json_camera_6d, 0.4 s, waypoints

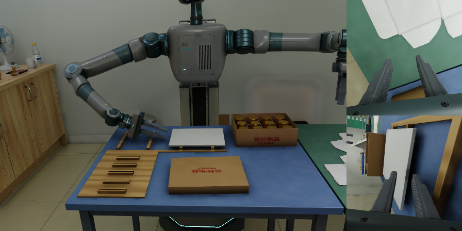R -43 87 1422, 95 31 1, -29 88 36, 29. L 719 -68 1282, 5 94 35, -33 35 -88, 47. Base. Camera 603, -5 -94 -35
{"right": {"position": [-0.043, 0.087, 1.422], "rotation": [-0.099, 0.351, -0.931, -0.291, 0.885, 0.364], "gripper": 0.029}, "left": {"position": [0.719, -0.068, 1.282], "rotation": [0.943, 0.067, -0.325, -0.328, 0.347, -0.879], "gripper": 0.047}, "base": [0.000, 0.000, 0.000]}

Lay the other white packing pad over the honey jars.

{"right": {"position": [-0.008, 0.094, 1.421], "rotation": [-0.099, 0.350, -0.931, -0.292, 0.885, 0.364], "gripper": 0.029}, "left": {"position": [0.719, -0.068, 1.282], "rotation": [0.943, 0.067, -0.325, -0.328, 0.347, -0.879], "gripper": 0.047}, "base": [0.000, 0.000, 0.000]}
